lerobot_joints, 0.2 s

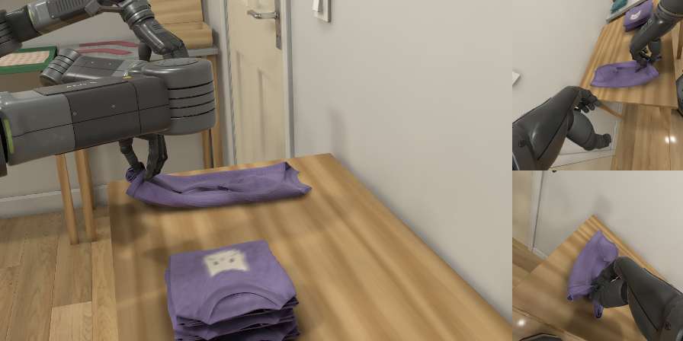R joints 99 -6 -93 109 56 -109 120, 385 108 62, 3 -1 -100, 99 -17 3, 0, tips 15 37 125, 20 53 126, 4 52 125, -13 47 122, -28 49 109. L joints 99 72 -73 99 112 -74 -32, 486 315 163, 0 0 -100, -50 86 0, 60, tips 15 -9 124, 21 -84 126, 4 -84 125, -12 -84 122, -27 -87 109. Torso joints 180. Base. Camera 147 -993 489, 36 86 -37, 91 -40 -5
{"right_j1.pos": 99.2, "right_j2.pos": -5.5, "right_j3.pos": -92.8, "right_j4.pos": 109.4, "right_j5.pos": 55.9, "right_j6.pos": -109.0, "right_j7.pos": 119.6, "right_grip.pos": 0, "right_thumb_x.pos": 15.4, "right_thumb_y.pos": 37.1, "right_thumb_z.pos": 125.2, "right_index_x.pos": 20.3, "right_index_y.pos": 52.8, "right_index_z.pos": 126.1, "right_middle_x.pos": 3.7, "right_middle_y.pos": 52.1, "right_middle_z.pos": 125.4, "right_ring_x.pos": -12.7, "right_ring_y.pos": 47.4, "right_ring_z.pos": 121.8, "right_little_x.pos": -27.6, "right_little_y.pos": 49.0, "right_little_z.pos": 109.4, "left_j1.pos": 99.1, "left_j2.pos": 71.7, "left_j3.pos": -73.3, "left_j4.pos": 99.1, "left_j5.pos": 112.0, "left_j6.pos": -74.3, "left_j7.pos": -31.9, "left_grip.pos": 62, "left_thumb_x.pos": 15.2, "left_thumb_y.pos": -9.1, "left_thumb_z.pos": 124.3, "left_index_x.pos": 21.0, "left_index_y.pos": -83.9, "left_index_z.pos": 125.5, "left_middle_x.pos": 3.8, "left_middle_y.pos": -84.0, "left_middle_z.pos": 125.1, "left_ring_x.pos": -12.2, "left_ring_y.pos": -84.4, "left_ring_z.pos": 121.9, "left_little_x.pos": -27.5, "left_little_y.pos": -87.2, "left_little_z.pos": 109.2, "t1.pos": 180.0, "forward.pos": 0.0, "left.pos": 0.0, "turn_left.pos": 0.0}

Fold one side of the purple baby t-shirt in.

{"right_j1.pos": 102.4, "right_j2.pos": -4.5, "right_j3.pos": -91.8, "right_j4.pos": 108.4, "right_j5.pos": 59.6, "right_j6.pos": -106.8, "right_j7.pos": 118.4, "right_grip.pos": 0, "right_thumb_x.pos": 17.0, "right_thumb_y.pos": 57.5, "right_thumb_z.pos": 117.4, "right_index_x.pos": 19.8, "right_index_y.pos": 41.4, "right_index_z.pos": 121.6, "right_middle_x.pos": 4.3, "right_middle_y.pos": 46.8, "right_middle_z.pos": 123.1, "right_ring_x.pos": -12.7, "right_ring_y.pos": 47.3, "right_ring_z.pos": 121.7, "right_little_x.pos": -27.5, "right_little_y.pos": 49.0, "right_little_z.pos": 109.4, "left_j1.pos": 99.0, "left_j2.pos": 71.7, "left_j3.pos": -73.4, "left_j4.pos": 99.1, "left_j5.pos": 112.0, "left_j6.pos": -74.2, "left_j7.pos": -32.0, "left_grip.pos": 62, "left_thumb_x.pos": 15.3, "left_thumb_y.pos": -9.2, "left_thumb_z.pos": 124.3, "left_index_x.pos": 21.0, "left_index_y.pos": -84.1, "left_index_z.pos": 125.5, "left_middle_x.pos": 3.9, "left_middle_y.pos": -84.1, "left_middle_z.pos": 125.0, "left_ring_x.pos": -12.2, "left_ring_y.pos": -84.6, "left_ring_z.pos": 121.9, "left_little_x.pos": -28.0, "left_little_y.pos": -86.9, "left_little_z.pos": 108.8, "t1.pos": 180.6, "forward.pos": -0.1, "left.pos": 0.0, "turn_left.pos": 0.0}
